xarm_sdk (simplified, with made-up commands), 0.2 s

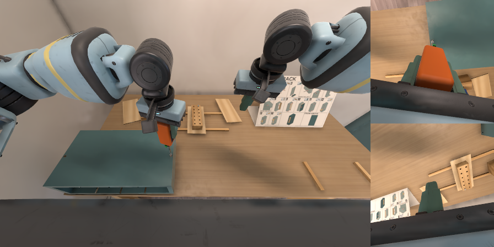R 464 -196 337, 17 -3 -99, 17 99 0, 0. L 382 59 305, 1 0 -100, 32 95 1, 42. Base. Head 0 50. Camera 153 0 618, 64 0 -77, 0 -100 0
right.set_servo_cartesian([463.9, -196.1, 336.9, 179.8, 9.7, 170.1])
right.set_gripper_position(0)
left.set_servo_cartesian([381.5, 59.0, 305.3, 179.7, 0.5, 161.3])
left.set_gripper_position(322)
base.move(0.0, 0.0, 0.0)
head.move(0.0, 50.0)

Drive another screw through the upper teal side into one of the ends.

right.set_servo_cartesian([464.3, -195.9, 336.8, 179.8, 9.7, 170.1])
left.set_servo_cartesian([381.4, 59.1, 299.7, 179.7, 0.5, 160.1])
left.set_gripper_position(246)
base.move(0.2, -0.1, 0.0)
